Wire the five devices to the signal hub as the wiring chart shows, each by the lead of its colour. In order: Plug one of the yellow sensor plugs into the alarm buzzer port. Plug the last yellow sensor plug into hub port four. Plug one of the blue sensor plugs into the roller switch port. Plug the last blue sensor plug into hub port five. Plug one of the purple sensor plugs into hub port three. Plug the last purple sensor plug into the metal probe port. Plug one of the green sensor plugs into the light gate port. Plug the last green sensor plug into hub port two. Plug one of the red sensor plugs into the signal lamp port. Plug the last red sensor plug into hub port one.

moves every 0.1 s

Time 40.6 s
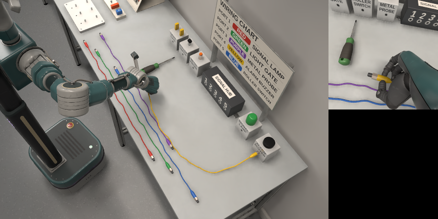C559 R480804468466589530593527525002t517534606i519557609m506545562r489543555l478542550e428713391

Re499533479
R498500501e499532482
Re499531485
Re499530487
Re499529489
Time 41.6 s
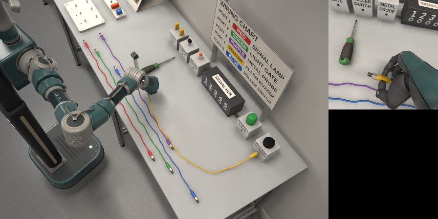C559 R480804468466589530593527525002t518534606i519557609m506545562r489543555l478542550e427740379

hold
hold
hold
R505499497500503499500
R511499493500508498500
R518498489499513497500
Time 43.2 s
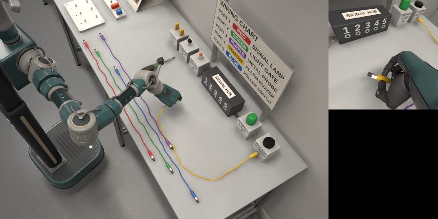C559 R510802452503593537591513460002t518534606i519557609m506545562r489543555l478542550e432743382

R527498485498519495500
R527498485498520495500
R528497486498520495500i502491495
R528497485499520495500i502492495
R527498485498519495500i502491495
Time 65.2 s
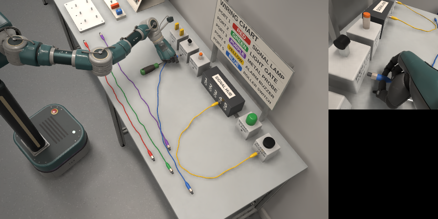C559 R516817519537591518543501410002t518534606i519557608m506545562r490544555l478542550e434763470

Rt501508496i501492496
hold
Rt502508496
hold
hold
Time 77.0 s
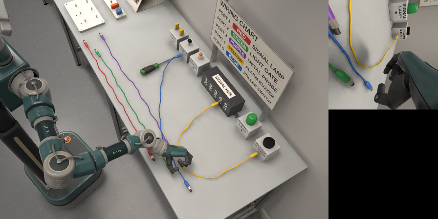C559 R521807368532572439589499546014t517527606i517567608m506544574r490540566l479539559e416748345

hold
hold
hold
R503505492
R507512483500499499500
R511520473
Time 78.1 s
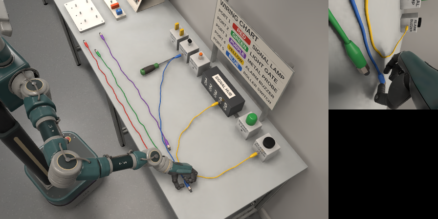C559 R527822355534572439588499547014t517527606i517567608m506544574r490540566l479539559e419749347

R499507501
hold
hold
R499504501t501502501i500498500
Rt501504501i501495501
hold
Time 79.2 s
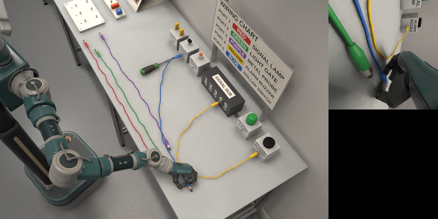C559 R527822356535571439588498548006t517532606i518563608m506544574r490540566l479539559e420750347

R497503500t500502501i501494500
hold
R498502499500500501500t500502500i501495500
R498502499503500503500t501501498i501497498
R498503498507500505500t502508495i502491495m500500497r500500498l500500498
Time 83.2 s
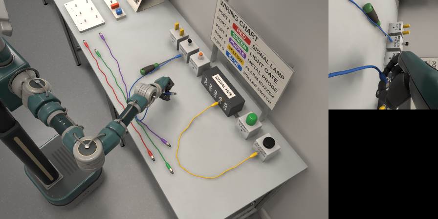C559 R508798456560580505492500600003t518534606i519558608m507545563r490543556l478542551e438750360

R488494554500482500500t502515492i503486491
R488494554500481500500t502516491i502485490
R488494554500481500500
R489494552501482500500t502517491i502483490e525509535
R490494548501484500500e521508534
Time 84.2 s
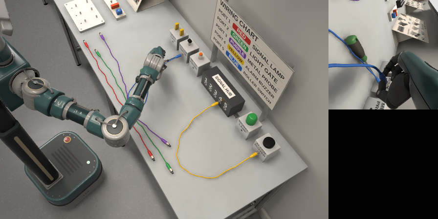C559 R501794494552580531450499586003t518534607i518558609m507545563r490543556l478542551e456759386

Rt502508496i502492495
Ri502492495
hold
hold
R498499500499500500500
hold
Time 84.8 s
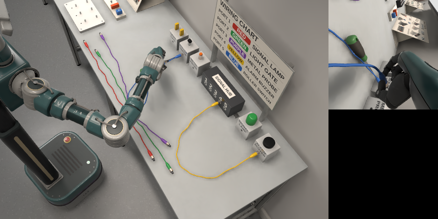C559 R501794494552580531450499587003t518534606i519558608m507545562r490543556l478542551e456759386

hold
R498499500
hold
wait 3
B500496500
B499490500
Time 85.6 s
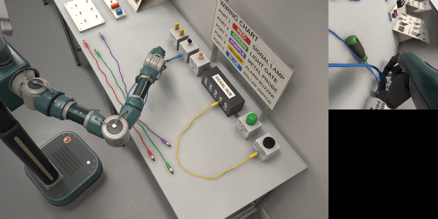C559 R501794494552580530450500587002t518534606i519558608m507545562r490543556l478542551e457759386

B498482500
B498475499
B498468499
B497462499
B496457500
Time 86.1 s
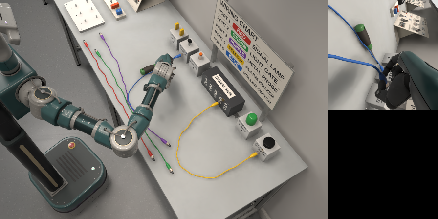C559 R511794482552580530450500587003t519534606i519558608m507545562r490543556l478542551e465759375

B496454499
B496451499
B496449499
B496447499
B496447499
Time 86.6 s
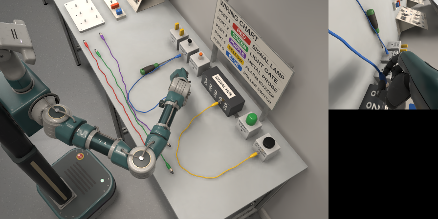C559 R527794461552580530450500587003t519534606i519558608m507545562r490543556l478542551e481759356

B496448499
B496450499
B496454499
B496458499
B497462500
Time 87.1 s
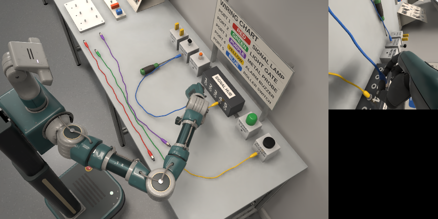C559 R543794442552580530451500587003t519534606i519558608m507545562r490543556l478542551e497759336

B497468500
B498474500
B498481499
B499488499
hold
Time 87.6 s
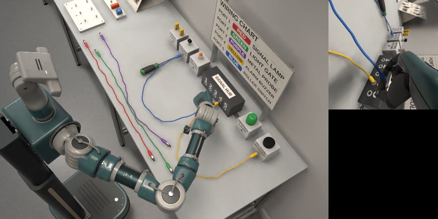C559 R550794434552580530451500587003t519534606i519558608m507545562r490543556l478542551e504759327

hold
hold
hold
hold
hold
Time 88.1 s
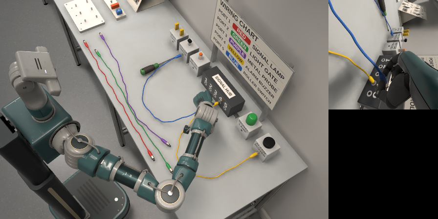C559 R549794434552580530451500587003t519534606i519558608m507545562r490543556l478542551e504759327

hold
hold
R501505501503499501500
R505513502507499504500
R509522503511498506500
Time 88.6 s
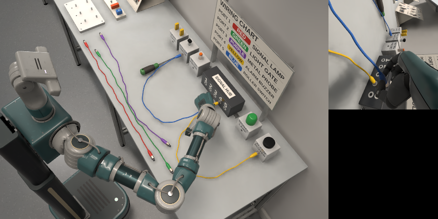C559 R551797435549580535450493586003t519534606i519558608m507545562r490543556l478542551e504760326

R511527504513497507500
R513531505515496508500t499509496m500500501
R514532506516496508500
R514528506514497507500
R514521506511498505500
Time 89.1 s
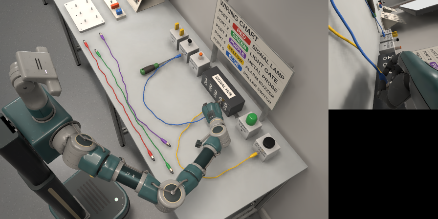C559 R559812438536574556448466578003t517534606i519558608m507545563r490543556l478542551e504772330

R513510508507499503500t501508496
R512503508
R508499506
hold
hold
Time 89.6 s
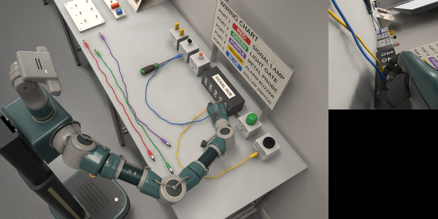C559 R563814441534573560448462577003t518534606i519558608m507545563r490543556l478542551e505777337

hold
hold
R499499500
R501499500499501500500
R501500500499502501500
R501500500499502501500
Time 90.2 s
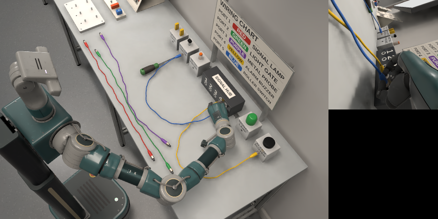C559 R564814440535573559450462578003t518534606i519558608m507545563r490543556l478542551e505777337

R502500500499501501500
R503499501499501500500
R503500502
R503500503
hold
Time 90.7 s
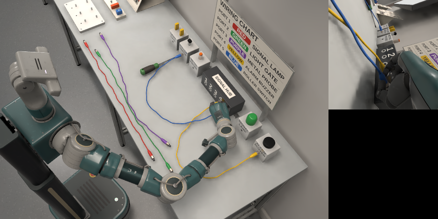C559 R566815441535574557451462579003t518534606i519558608m507545563r490543556l478542551e506777339

Rt501509496i501491495
Rt501511495i502489494
Rt501513494i502488493
Rt501515493i502486492
Rt501516492i502485491
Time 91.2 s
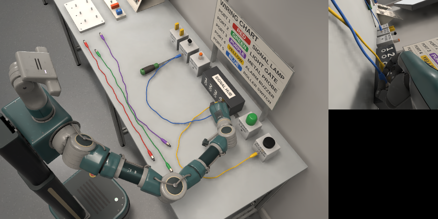C559 R566815441535574557451462579003t519534606i520558608m507545563r490543556l478542551e506777339

R503499502t501519489i502483488
R506499504i501483488
R511499506t502519489e505499516
R514499506
R513499505
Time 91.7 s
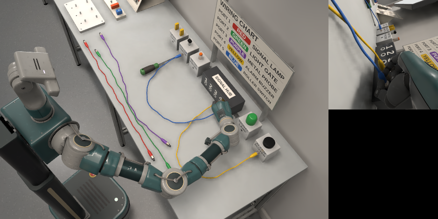C559 R569815443534574557450462578003t521534606i519558608m507545563r490543556l478542551e507777343

R509500503
hold
R507500502
hold
R506500502
R501500500
R496499499
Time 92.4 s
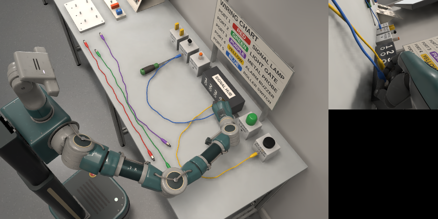C559 R569815443535574557450463578002t522534606i519558608m507545563r490543556l478542551e507777343

R496499499
R496499499
Rt499517490i504484490
Rt498516491i503485491
Rt499516490i503484490
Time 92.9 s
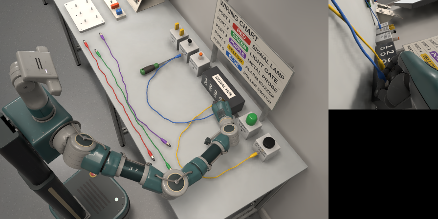C559 R569815443535574557451463579002t521534607i518558608m507545563r490543556l478542551e507777342

Rt500508496i502492496
Rt501500500i499500500
Rt501499500i499501500
Rt500498500i499502499
Rt501498500i500502499
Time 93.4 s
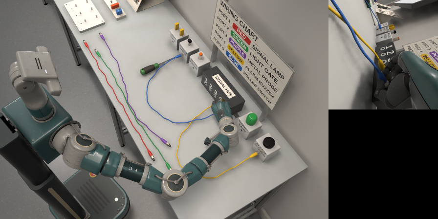C559 R568815442535574557451463579005t521532607i518560608m507545563r490543556l478542551e507777341

Rt500496500i499503500
Rt499492501i499507500m500499505r500499502l500499501
Rt497495501m500498507r500498506l501498505
Rt497498499m500498508r500498505l500499504
Rm500500506r500497504l500499503
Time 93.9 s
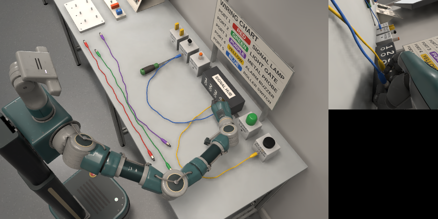C559 R568815442535574557451463579014t518526607i517567608m507543571r490541561l478540555e507777341

Rm500501504r500499505l501498503
Rl501498503
Rm500500502
Rr500500502l500500501
Rr500500501l500501501
R498497500t499500500
R495489498l500501501
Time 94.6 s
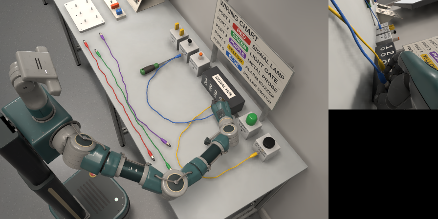C559 R568815442535574557451462579014t518527606i517567608m507543574r490540566l479539559e507777341

R491480494499501500500
R488475486498505499500
R487478479497510499500
R488486473495515500500
R490495471494517500500
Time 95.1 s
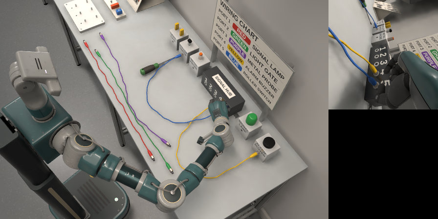C559 R564805434542576549461466586014t517527606i517567608m507543574r490540566l479539559e504768328

R491499471494518499500
R492500471494519499500
R492499472495519499500
R492499473495518500500
R492499473495517500500
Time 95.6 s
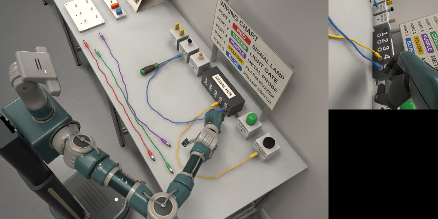C559 R560805419555579527490475596014t517527606i517567608m507543574r490540566l479539559e497758314

R493500473494518499500
R493500472494519499500
R493499471495519499500
R493498471495519499500
R493498471494520499500
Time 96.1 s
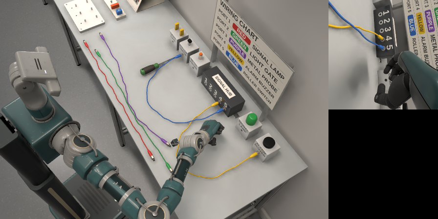C559 R557806404560580501520484597014t517527606i517567608m507543574r490540566l479539559e491754306

R493498471494520499500
R493499471494519499500
R493500471494519499500
R493500471494519499500
R493500470494519499500
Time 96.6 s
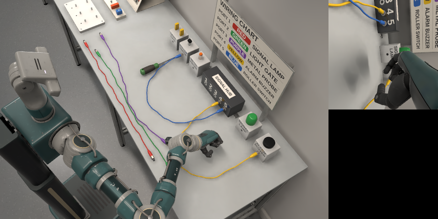C559 R554806388556578474551492586014t517527606i517567608m507543574r490540566l479539559e488752303

R494499470494519499500
R494499473494518499500
R494499475494516499500
R495500480495513500500
R496500485497510500500
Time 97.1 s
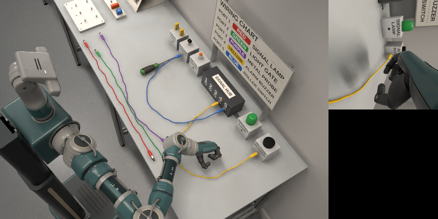C559 R552806374546574452573498568014t517527606i517567608m507543574r490540566l479539559e488751303

R497500492498506500500
hold
R499499500
hold
hold
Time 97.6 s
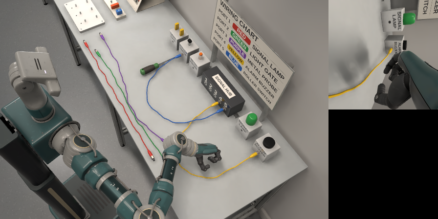C559 R551806371544573448577500564014t517527606i517567608m507543574r490540566l479539559e488752303

B500502500
B499509500
B496520500
B494534501
B491546501
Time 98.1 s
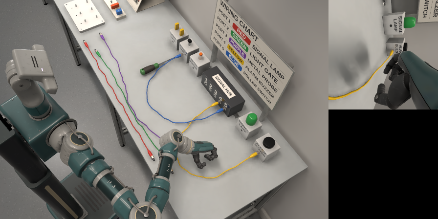C559 R546806375543574448577500564014t517527606i517567608m507543574r490540566l479539559e482752307

B490556502
R498499501 B489562502
B488566502
B488567501
B488566501
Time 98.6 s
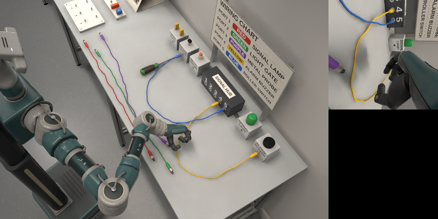C559 R520806395544573448576500564014t517527606i517567608m507543574r490540566l479539559e457752326

B489561501
B490554502
B492544501
B494533501
B497520500
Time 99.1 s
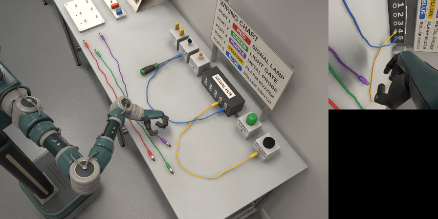C559 R498805411544573448576500565014t517527606i517567608m507543574r490540566l479539559e436752342

hold
hold
hold
hold
hold
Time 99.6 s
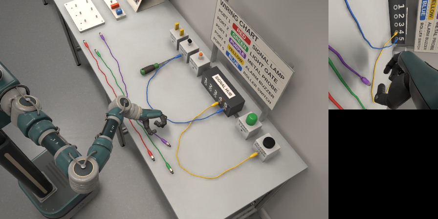C559 R497806411544574448576500565014t517527606i517567608m507543574r490540566l479539559e434752343

hold
hold
hold
R503507495500497500500
R508516489500494499500
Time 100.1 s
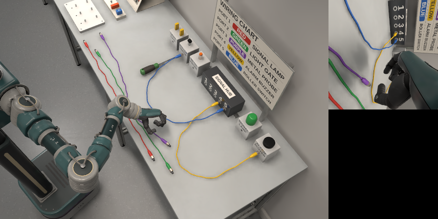C559 R497806412544573449576500565014t517527606i517567608m507543574r490540566l479539559e434751343

R513526482501492499500
R515530481501491499500
R510529486501493500500
R504524494500496500500
R500519499
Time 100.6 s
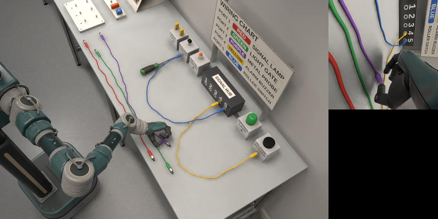C559 R503820405551573455567499574014t517527606i517567608m507543574r490540566l479539559e431749340

R499514501
R498507500
hold
R498505500t501500501
hold
hold
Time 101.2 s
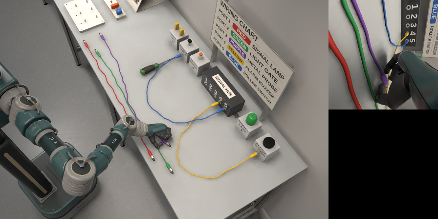C559 R504823405552573455567498574013t516527606i517567607m507543574r490540566l479539559e432750340

Rt501504501i500496501
hold
Rt501504500i500495500
Rt501503500i500495500
Ri501495500
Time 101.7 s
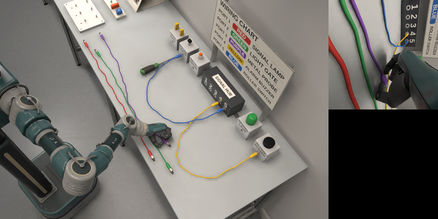C559 R504823405552573456567498574009t516531606i517565608m507543574r490540566l479539559e432750341

hold
R497504499t501502500i501495500
R497503499
Rt501502500i500495500
R498502499t501502500
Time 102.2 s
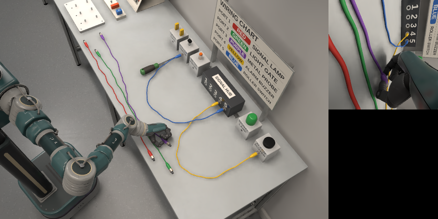C559 R504823405552573456567498574004t517534606i518561607m507543574r490540566l479539559e432750340

R498502499501500502500t501502500i501496501
R498502499504500505500t501500499i500498499
R498502499506500507500t502507496i502492496m500500497r500501498l500500498
R498502499506500508500t502513492i503487492r500500497l501500497
R498502500504500506500t502514492i503486492m500500497
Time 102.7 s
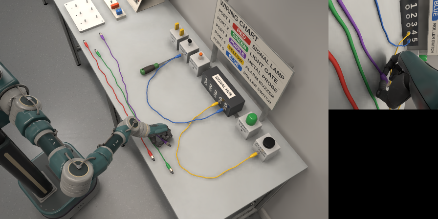C559 R504823405545581462567498574002t517535605i520560606m507543572r490540564l479539557e430749339

R498502500502500503500t502515492i502485492m500500497r500500497l501501497
Rm500500497r500500497
Ri503485493m500500497l500500498
Rm500500497r500500497l500500498
R497501501
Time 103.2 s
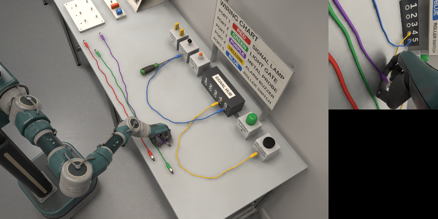C559 R503823405544582463567498574002t517534606i518559607m507544568r490540560l479540554e430748339

R491499506m500500497r500501497l500501498
R485495512
R484482514i503485491m500500497l500501498
R487467511500499500500t502514492i503487492m500501498r499501498
R492459506500495500500t502509495i502491495m500501498
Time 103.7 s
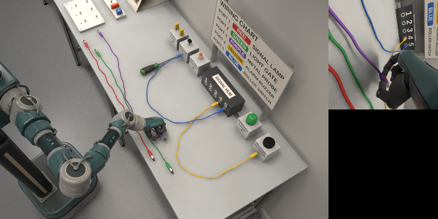C559 R498814410544582463566499575002t517535606i521559608m507544564r490541557l478541551e429747338

R497461502500491500500t501506497i500494497l500501499
R504471497500486500500t501507497i499493496m500501499r500502499e483490488
R509483493500481501500t501506497i500494496
R511490491500479501500t501507496i501493496
R512491491500479500500t501509495i501491495
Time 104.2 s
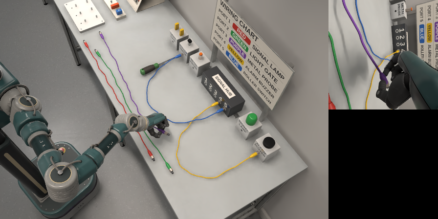C559 R501804408551582475545499589003t518534606i518559608m507545562r490543556l478542551e421742333

R511491492501480500500t501511494i502490494
R511491492501480500500t502514493i503488493
R511491492500481500500t502515492i503486492e498498499
R511491492500481499500t502515492i502485491e500511498
R511492494501480500500t502516491i501484490
